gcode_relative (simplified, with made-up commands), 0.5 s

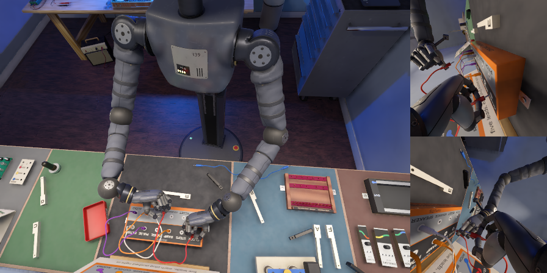R 588 8 157, 57 67 -47, -76 65 1, 0, tips 18 35 106, 20 55 108, 6 45 63, -10 43 56, -22 42 51. L 637 115 75, 87 -8 -49, 6 100 -6, 0, tips 17 -36 106, 19 -55 108, 7 -45 63, -10 -43 56, -22 -42 51. Base. Camera 621 221 944, -43 -17 -88, -26 96 -6

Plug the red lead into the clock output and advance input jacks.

T2 G91 G1 X2.1 Y0.2 Z-0.9 A0.2 B-0.1 C-0.2 S0.5
